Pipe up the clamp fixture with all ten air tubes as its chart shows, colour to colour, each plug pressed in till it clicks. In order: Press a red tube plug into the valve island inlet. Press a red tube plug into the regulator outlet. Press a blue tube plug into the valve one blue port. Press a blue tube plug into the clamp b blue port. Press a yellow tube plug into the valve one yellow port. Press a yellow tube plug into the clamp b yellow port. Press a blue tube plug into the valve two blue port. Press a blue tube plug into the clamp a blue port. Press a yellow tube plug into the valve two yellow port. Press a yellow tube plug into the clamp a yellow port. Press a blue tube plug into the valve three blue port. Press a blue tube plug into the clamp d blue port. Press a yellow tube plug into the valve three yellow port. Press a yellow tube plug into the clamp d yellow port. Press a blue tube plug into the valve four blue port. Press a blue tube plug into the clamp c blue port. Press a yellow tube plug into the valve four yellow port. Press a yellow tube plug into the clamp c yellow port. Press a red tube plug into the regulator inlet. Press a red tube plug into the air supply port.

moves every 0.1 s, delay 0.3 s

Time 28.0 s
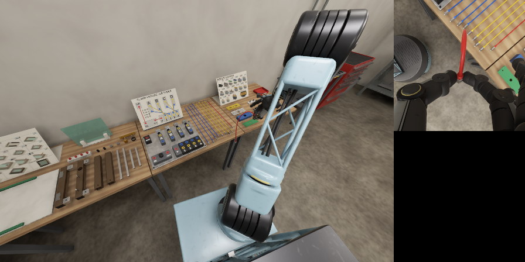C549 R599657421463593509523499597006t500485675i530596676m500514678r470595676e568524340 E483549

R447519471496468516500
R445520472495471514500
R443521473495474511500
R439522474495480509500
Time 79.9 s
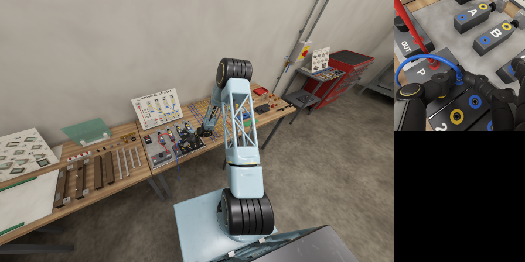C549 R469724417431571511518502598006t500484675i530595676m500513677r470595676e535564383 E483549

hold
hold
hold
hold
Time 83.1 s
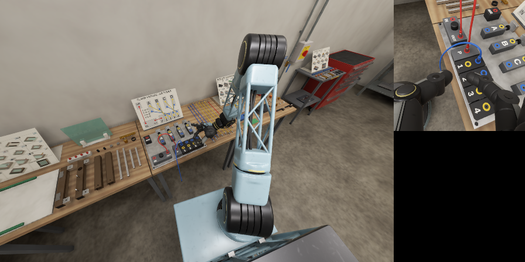C549 R500692400426567489484499599022t500476676i530624657m500522678r470625657e548539364 E483549

R482489472496460503500
R473494473496459502500
R468497473497458501500e453513512
R467497472497458501500
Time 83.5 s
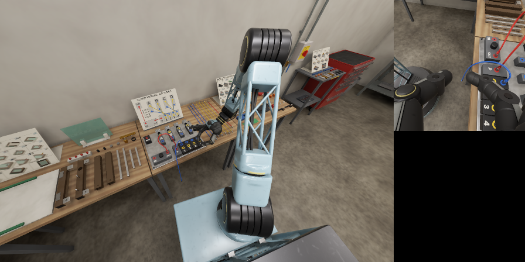C549 R506680385437562453440499580023t500476676i530625657m500522678r470625657e546536361 E483549

R466497470497459500500
R466497470497459500500
R466497469497459500500
R467498468497459499500
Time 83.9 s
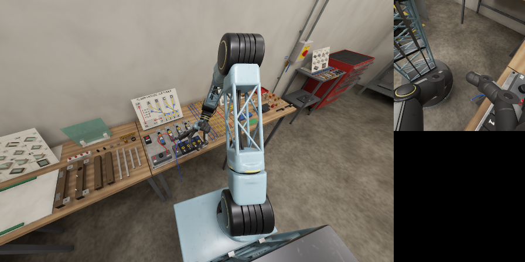C549 R495677373473558423406499533023t500476676i530625657m500522678r470625657e529540365 E483549

R468503470498459499500
R470510473499459499500e441512486
R472519476500459500500
R474527479501460500500
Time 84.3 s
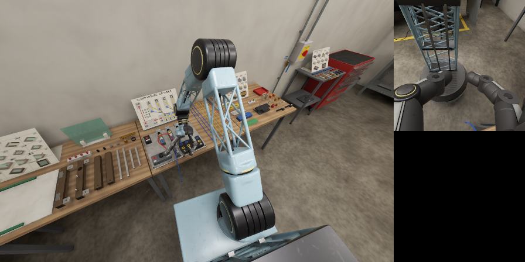C549 R483676360520555419403500475023t500476676i530625657m500522678r470625657e508543363 E483549

R477534482502460502500
R479538484502460503500
R479540483501459503500
R480540483501459503500
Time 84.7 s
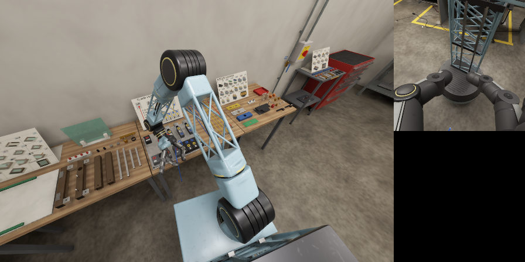C549 R472683351562554444433500426023t500476676i530625657m500522678r470625657e485550358 E483549

R481540483501459504500
R483540484501460504500
R485543486500461504500
R487546489499463505500
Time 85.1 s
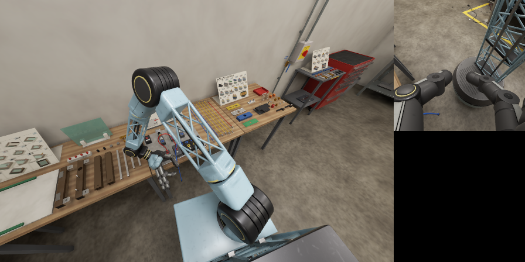C549 R465697346580557481478499402023t500476676i530625657m500522678r470625657e463559349 E483549

R492554494499468505500
R496561500499473505500
R500570506498477504500
R502576509497481504500
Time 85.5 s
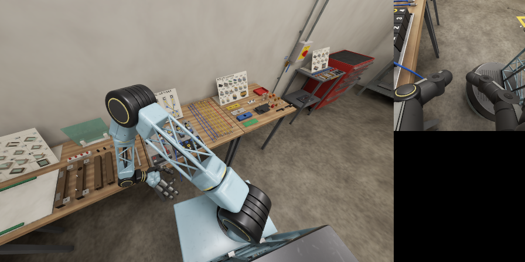C549 R457717342573561531540499408023t500476676i530625657m500522678r470625657e446568336 E483549

R504579511496483505500
R505578513496484505500e480563495
R505574515497485504500e485563497
R505570517497486503500e490560499
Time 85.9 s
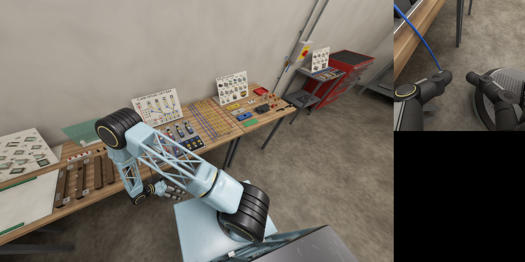C549 R456746344557565551568499426023t500476676i530625657m500522678r470625657e432589329 E483549

R504563520497488503500e495555501
R505555523498490502500
R504544523499492502500
R503535521499494502500
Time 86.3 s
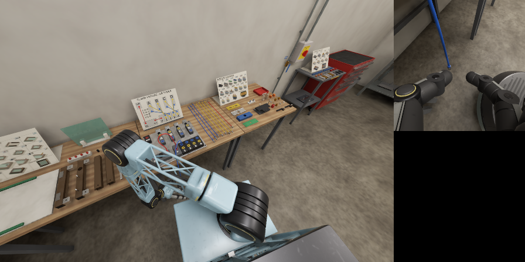C549 R457777350542569559582499442023t500476676i530625657m500522678r470625657e425616328 E483549

R502524516
R502516510500498501500
R501507505
hold
